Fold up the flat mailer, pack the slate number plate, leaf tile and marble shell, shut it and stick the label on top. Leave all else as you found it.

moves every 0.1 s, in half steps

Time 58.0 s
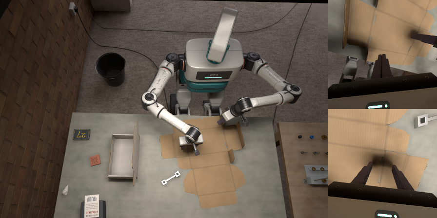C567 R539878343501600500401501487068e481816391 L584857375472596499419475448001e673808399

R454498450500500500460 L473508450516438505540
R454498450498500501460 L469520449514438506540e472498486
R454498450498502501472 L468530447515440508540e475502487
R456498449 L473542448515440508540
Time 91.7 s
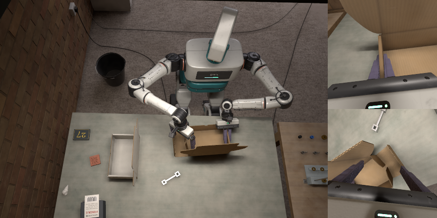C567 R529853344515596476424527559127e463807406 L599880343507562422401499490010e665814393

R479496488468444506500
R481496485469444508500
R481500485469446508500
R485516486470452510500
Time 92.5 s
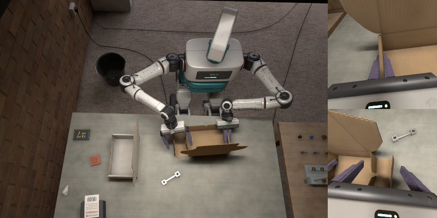C567 R525863340529585455404528492127e450819418 L599880343507562422401499490010e665814393

R520582502500500494500
R511546501
hold
hold
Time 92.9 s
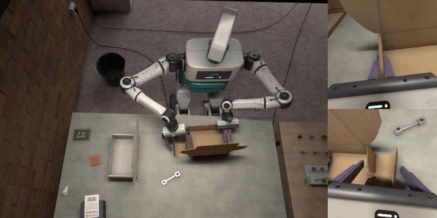C567 R528877341531584455405531492127e449822418 L599880343507562421401499490010e665814393

hold
R517504493503502495500
R530500488503502491500
R532484490
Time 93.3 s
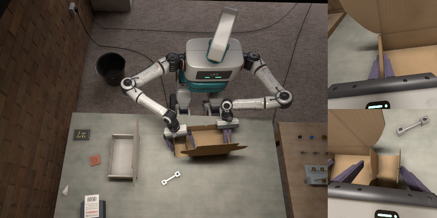C567 R532876340533584456406533493127e451822416 L599880343507562422401499490010e665814393

R522466495
R525452498500498494500
R532448502501500489500
R540450502501500483500
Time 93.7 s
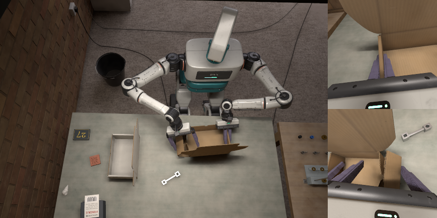C567 R536867340535582456407536493127e452820414 L599880343508562422401499489010e665814393

R545456502503500476489
R542464501503500470500
R534472500503500463465
R516486497503498463500
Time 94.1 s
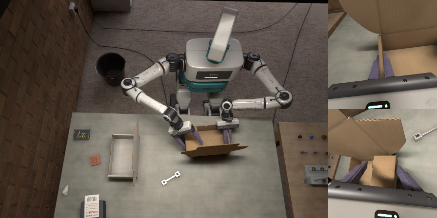C567 R545859340554572458419558494093e451821415 L599880343508562422401499489009e665814393

R498498494500500468468
R489512493
R491516497496502501489
R496518499494506513500
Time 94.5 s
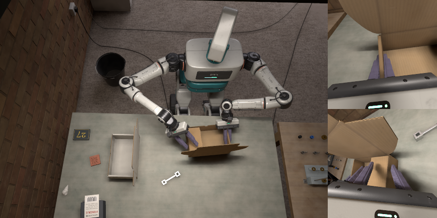C567 R543861340559567455423564494061e448825420 L599880343508562422401499489009e665814393

R502514499491508518500
R502508499494504513500e508484491
hold
hold
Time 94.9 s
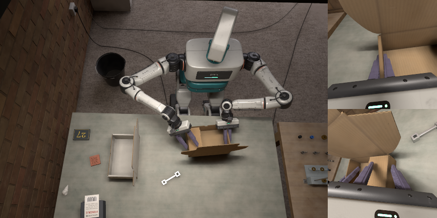C567 R543862340553569451419558494061e449823419 L599880343508562422401499489009e665814393

R499504498500500500497
R499504498500500500497
R501502497502500499497
R501502497
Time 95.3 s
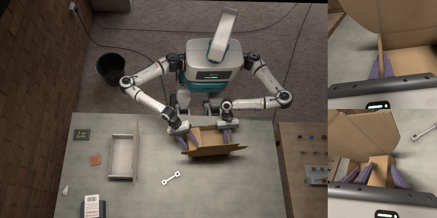C567 R543862340553570452418558494058e449823419 L599880343508562422401499489009e665814393

R501502497500500500500
hold
hold
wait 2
R503506495490502520500
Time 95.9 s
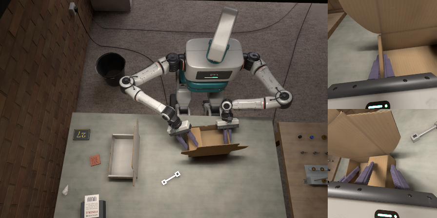C567 R543862340553570451418557494058e449823419 L599880343508562422401499489009e665814393

R505514490477504541500
R508524487470506552500
R506532487467508555500
R507538489467506553500
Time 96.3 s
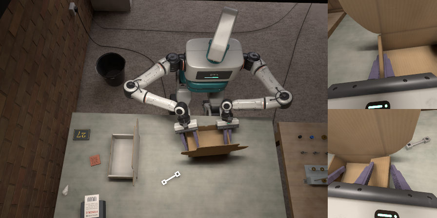C567 R544866338524572435403523489058e457819408 L599880343508562422401499489009e665814393

R505540490469504546482
R494534489475502527500
R484524490483500507465
R479520492489500499500
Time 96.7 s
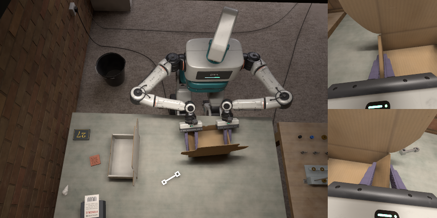C567 R542872336508561421400500490032e464821402 L599880343508562422401499489009e665814393

R486522496491498499490
R484526497497500499490
R482530497502500499490
R487526498504500501491
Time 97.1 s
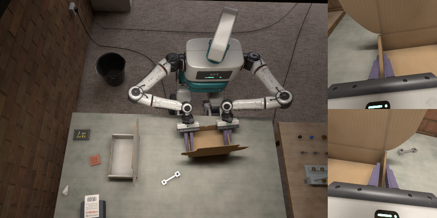C567 R540874335510556418401501489016e461825404 L599880343508563423401499489009e665814393

R489522497
R493520498505502503497
R493520498
R495532497
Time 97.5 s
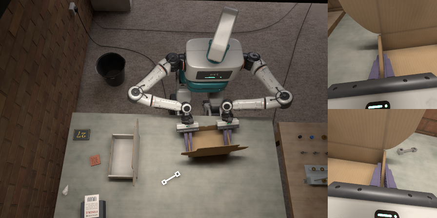C567 R539875335509556418401501489011e460825405 L599880343508563423401499489009e665814393

R495544497
R496548499
R496554499
R496552499
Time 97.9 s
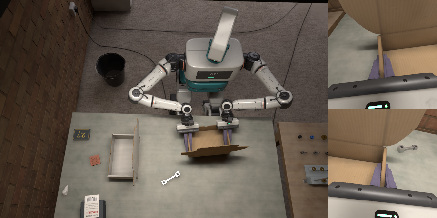C567 R539878336508558419400500490010e461826404 L599880343508563423401499489009e665814393

R495550497
R496548495
R496544493494498500503
R496544493
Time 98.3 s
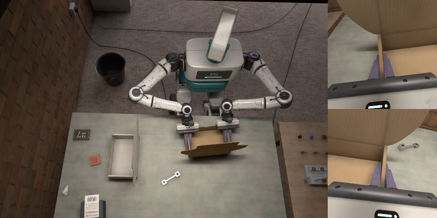C567 R539879336508561421401500490010e461825404 L599880343508563423401499489009e665814393

hold
hold
hold
hold
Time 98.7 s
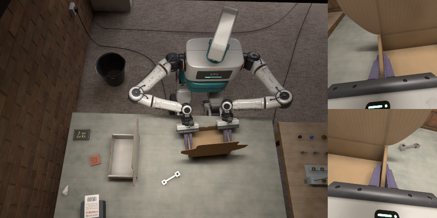C567 R540879336509561421401500489013e461825404 L599880343508563422401499489009e665814393

R493528492491500499487 L499504492486498496510
R493518492 L499498492486498496521
R493514492 L499496492
hold
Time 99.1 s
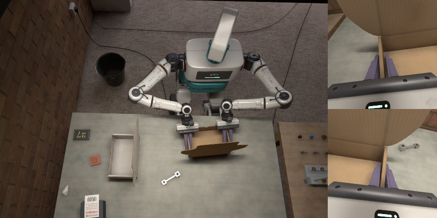C567 R539879336509560421401500489013e461825404 L599879343509561421401500489021e664814393

hold
R496518493493500498500 L501500496
L499470496
L499430496
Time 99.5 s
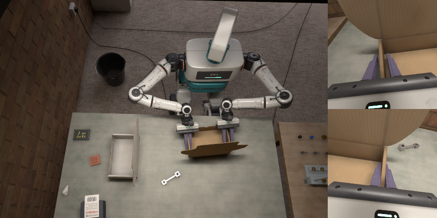C567 R539879336508560421401500490009e461825404 L599874343509559420401500488030e664813393

L499398498497498505500e516440522
L501390497502496514500
L504406501512490532500
L509426501522482550515
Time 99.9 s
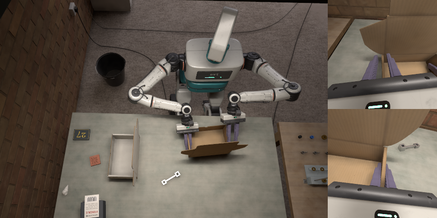C567 R539879336509561421401500489009e461825404 L600852343503564424403483482030e671802399

L516436503527478557500
L520440502529476556500
L521440500530474553500
L518440498532474553500
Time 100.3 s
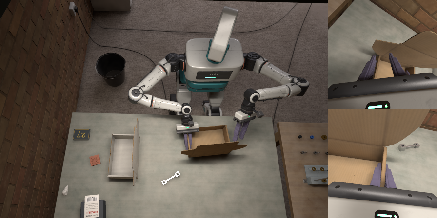C567 R539879336509561421401500489009e461825404 L604838344486577438423452458045e682803407

L516442497533472550500
L514442491537472549500
L506442486538472547500
L500444481540472546500
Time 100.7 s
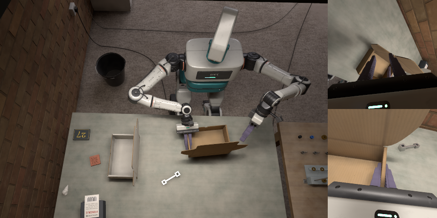C567 R539879336509561421401500489009e461825404 L607825342467583456454445430045e685803409

L493446479541472543500
L488450475543472543500
L480454471546472540500
L475460468548474537500
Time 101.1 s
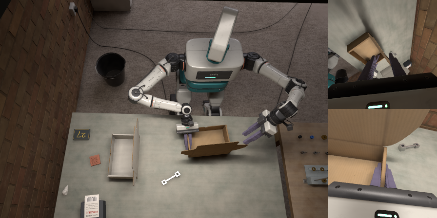C567 R539879336509561421401500489009e461825404 L604813337447582476487464408045e677801404

L467468469550476537500
L464478472549476535500
L464488478543478528500
L468494485534484521500
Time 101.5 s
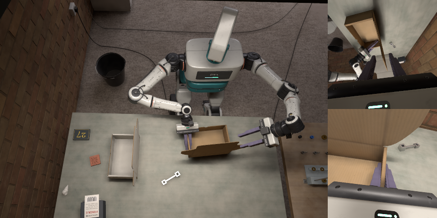C567 R539879336509561421401500489009e461825404 L596809333431572493507497400045e665800397

L480498492520490510500
hold
hold
hold
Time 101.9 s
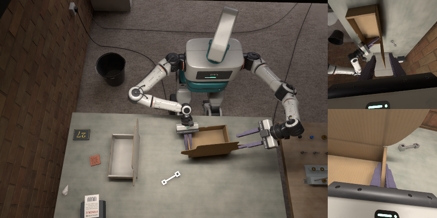C567 R539879336509561421401500489009e461825404 L594808332429571495510503401045e662800396

hold
hold
L499504496
L498504494
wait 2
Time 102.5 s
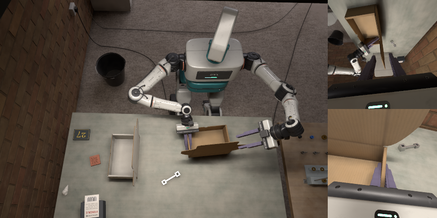C567 R539879336509561421401500489009e461825404 L594809332429571495510503401045e661800396

L501502497
hold
L494508500498500501490
R497516497 L480520502496500499500
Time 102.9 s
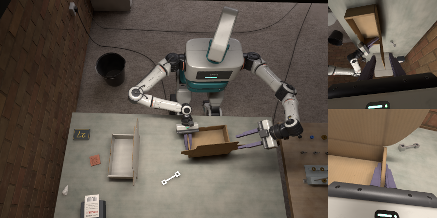C567 R539879336509561421401500489009e461825404 L593810332429571494510502401044e662801396

L467532502496498499480
L456542500
L459542496500500500475e501516496
L467534496
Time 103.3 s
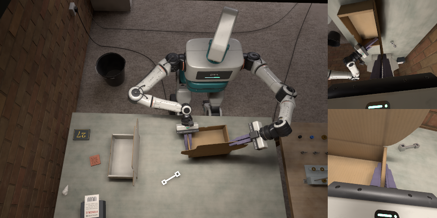C567 R539879336508561421401500490009e461825404 L586817332430571492511500401003e664805395

L478522497
hold
L484522497494500500500
L485522499479500499500
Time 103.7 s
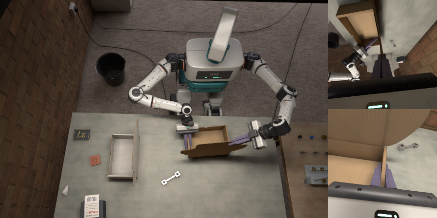C567 R539879336507561421400500491009e461825404 L585817332430570489510495401002e665805395

L484522503463498495500
L485524505448498494500
L485528507439498494500
L485530507435498494500
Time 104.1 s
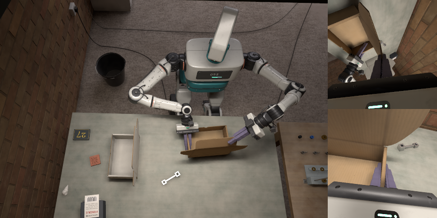C567 R539879336507561421400500491009e461825404 L585818335433562460509454412002e679809403

L485530507437498493500
L485530507441498492500
L487528504449500493500
L488526502461500496500
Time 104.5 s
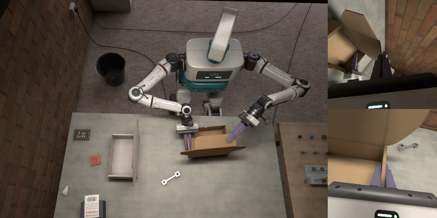C567 R539879336508561421400500490009e461825404 L584820337435541436506419442003e691814411

L489522499476500497500e511514509
L489518497e500502500
hold
L490516495504498501500
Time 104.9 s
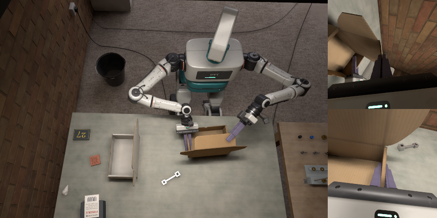C567 R539879336508561421400500490009e461825404 L584821337436537433505414449002e693816413

hold
hold
R501514497491498499521 L492516494511498503540
L494512496521498501540
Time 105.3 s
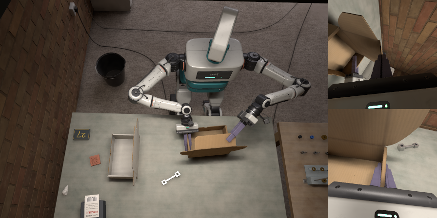C567 R539879336508561421400500490009e461825404 L584821337435538434506416446002e692815413

R503510497 L506500504530498503540
R501506497 L524486517537498503540
R499504498 L550458530535496504535
R499494498 L564442542530496501464
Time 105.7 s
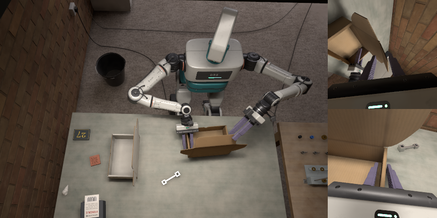C567 R539878335509560420401501490030e460825404 L591815342435552445508432427042e693811414

R499464498e496480506 L560450544522490489500e511484515
R497426497 L555462541517482476500e492442515
R493396498498502501500 L559462546516472463500e479410519
R486380502502504499500 L570452555513466456500
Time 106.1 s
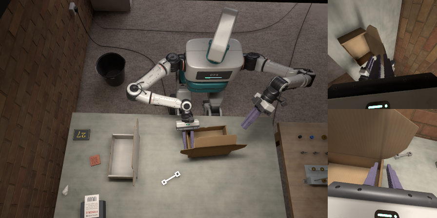C567 R538861335508559419400500490030e460818406 L604805353456570444507441420000e692800419

R469378508508510498500 L577452557512462452500
R451386510511516496500 L577452557510462453500
R439390511513518496500 L566456548506468460500e459426524
R434392511513518496540 L552464538503474470500e469438533
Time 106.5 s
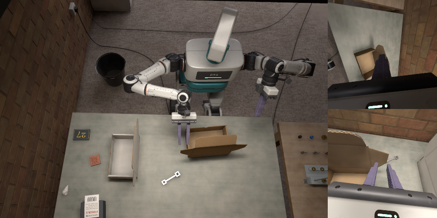C567 R527836337501565424400504502030e457807412 L619795364494582442510443418000e684782423

R430396512513520496540 L530480522503484482500e480462523
R422400512514520498540
R415406511514520498540
R409412510513522496540
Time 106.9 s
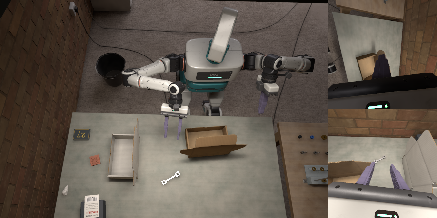C567 R512816340493572431401505515053e456799418 L622794366501582443511443418000e681778426

R401420511513524496540
R392432512514524498523e499474521
R385446514512526498500
R377460516511528496500e492482528
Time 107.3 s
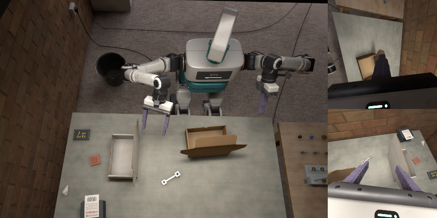C567 R485800343484580442407506535094e455794422 L622794366501582443511443418000e681778426

R371478516511530494500e487488531
R369492517509530495500e485492532
R370508519507530496500e483502531
R373522522507532496500e481512525
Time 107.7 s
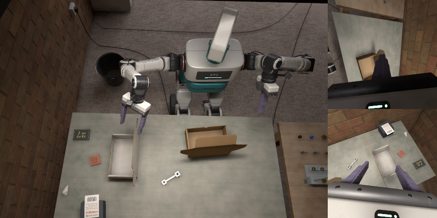C567 R457799347476585453417508555094e452793429 L622794366501582443511443418000e681778426

R375536523507532496500e479522519
R378546525507532496500e478526517
R382554525506532494500
R387562528506532494500
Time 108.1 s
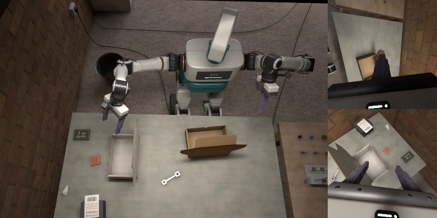C567 R430810353471589464433508574094e447798433 L622794366501582443511443418000e681778426

R392568529505532496500
R396574529505534496500
R401576532505534496500
R404580535505532496500
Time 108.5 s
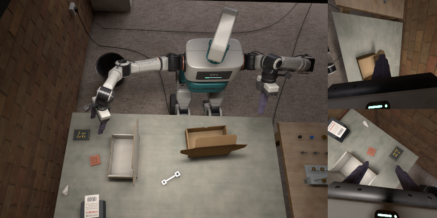C567 R408826360467591476454507589094e443806437 L622794366501582443511443418000e681778426

R407584536506532498500
R411588537506532498500
R416590540504530499500
R419594543504530499500
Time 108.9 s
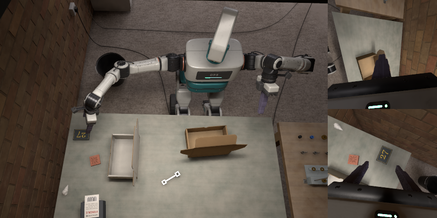C567 R389846368464593488476504597094e441813439 L622794366501582443511443418000e681778426

R424596545506530500500
R431594545504530501500
R443582539503526501500
R458564532503518501500
